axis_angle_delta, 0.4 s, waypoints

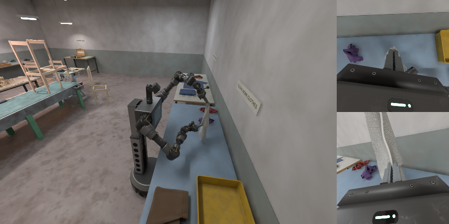R 601 83 282, 77 64 -3, 64 -77 0, 3. L 629 140 545, 62 0 -79, -16 -98 -13, 3. Base. Camera 516 -1231 1180, -18 84 -50, 97 22 2

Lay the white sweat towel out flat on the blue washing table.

right position: 5.2 -9.2 6.5; rotation: -0.96 -0.21 0.17 23.5; gripper: 0.2
left position: 4.6 -0.3 1.9; rotation: 0.43 -0.36 -0.83 26.7; gripper: 0.1
base: 0.0 0.0 0.0
